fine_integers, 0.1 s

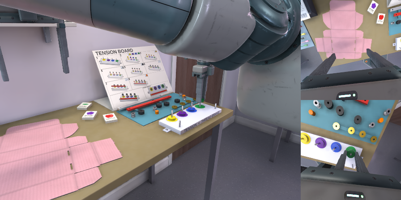R 458 -184 56, 0 0 -100, 25 -97 0, 32. L 471 473 271, 0 0 -100, 0 -100 0, 128. Base. Camera -106 539 380, 75 -56 -35, -60 -80 0
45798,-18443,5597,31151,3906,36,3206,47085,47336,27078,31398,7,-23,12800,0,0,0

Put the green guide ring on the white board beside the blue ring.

45703,-18420,3645,31157,3905,47,0,47013,47354,27096,31408,6,-10,12800,2,4,3
